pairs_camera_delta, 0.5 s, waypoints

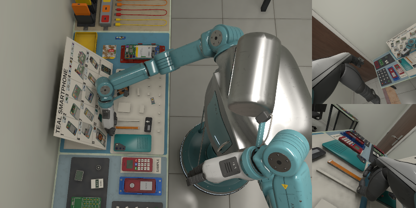R -187 105 1513, 14 42 90, -14 91 -40, 4, tips 18 33 107, 19 61 108, 7 43 75. L 140 161 798, 4 31 95, 97 -24 4, 96, tips 15 12 123, 21 -106 124, 4 -106 125. Base. Camera 2296, -4 -32 -95

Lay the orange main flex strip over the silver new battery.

R: position x=+2 y=+3 z=+8 rotation rx=+0.0 ry=-0.1 rz=+0.2 grip=-1 thumb thumb_x=+0 thumb_y=+2 thumb_z=+0 index index_x=+0 index_y=-2 index_z=+0 middle middle_x=+0 middle_y=+0 middle_z=+0 | L: position x=+0 y=+0 z=+0 rotation rx=-0.1 ry=+0.1 rz=+0.0 | base forward=+0 left=+0 turn_left=+0.0
